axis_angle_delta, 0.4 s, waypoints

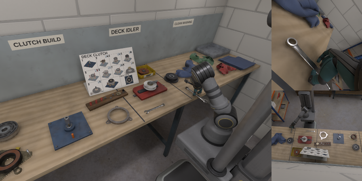R 374 -244 1, 0 1 -100, 0 -100 -1, 17, tips 14 19 91, 14 60 91, 5 36 63. Base. Camera -122 710 735, 65 -46 -61, -55 -83 5

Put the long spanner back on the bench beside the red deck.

position: 0.0 0.0 -0.2; gripper: 1.0; thumb: 0.0 0.5 0.0; index: 0.0 -0.5 0.1; middle: 0.0 0.1 0.0
base: 0.0 0.0 0.0
